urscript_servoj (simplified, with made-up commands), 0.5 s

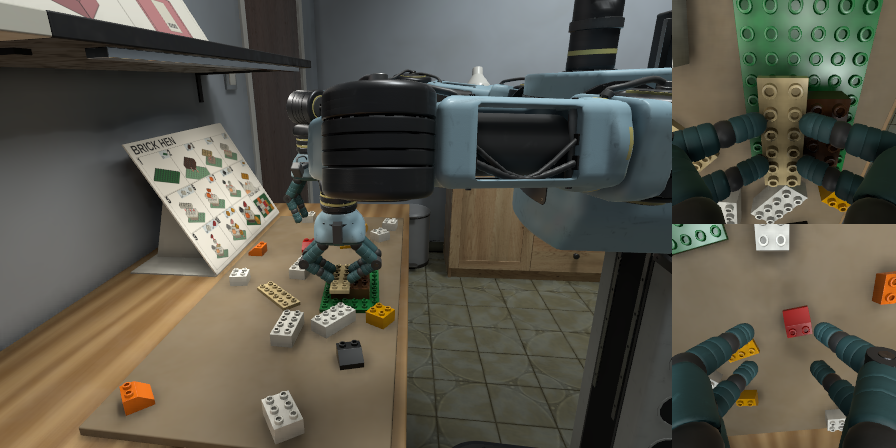R joints 100 34 -98 91 -82 87 -117, 499 -125 894, 0 0 -100, 99 -11 0, 47, tips 18 -31 131, 19 32 131, -19 31 131, -19 -32 131. L joints 97 30 -103 109 -87 78 -96, 409 61 832, 0 -1 -100, -99 -10 0, 20, tips 19 17 107, 19 -19 107, -19 -19 106, -19 18 106. Torso joints 598. Base. Camera 285 691 1157, 19 -93 -32, -98 -19 -4
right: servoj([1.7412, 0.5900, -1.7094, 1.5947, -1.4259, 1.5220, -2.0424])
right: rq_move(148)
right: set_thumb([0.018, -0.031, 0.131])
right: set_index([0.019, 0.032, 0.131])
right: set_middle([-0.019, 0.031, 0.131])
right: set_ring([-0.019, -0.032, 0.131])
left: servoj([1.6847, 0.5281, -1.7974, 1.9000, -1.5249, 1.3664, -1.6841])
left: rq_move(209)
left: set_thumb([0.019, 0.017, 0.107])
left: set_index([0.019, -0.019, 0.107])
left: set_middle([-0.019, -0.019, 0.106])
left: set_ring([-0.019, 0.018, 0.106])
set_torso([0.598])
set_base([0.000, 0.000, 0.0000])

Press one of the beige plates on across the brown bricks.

right: servoj([1.7458, 0.5946, -1.7075, 1.6049, -1.4249, 1.5244, -2.0362])
right: rq_move(149)
right: set_thumb([0.018, -0.032, 0.131])
right: set_index([0.019, 0.031, 0.131])
right: set_ring([-0.019, -0.031, 0.132])
left: servoj([1.7009, 0.5296, -1.7874, 1.9138, -1.5117, 1.3893, -1.6735])
left: rq_move(185)
left: set_thumb([0.019, 0.023, 0.108])
left: set_index([0.019, -0.024, 0.108])
left: set_middle([-0.019, -0.023, 0.107])
left: set_ring([-0.019, 0.022, 0.108])
set_base([0.000, 0.000, -0.0001])
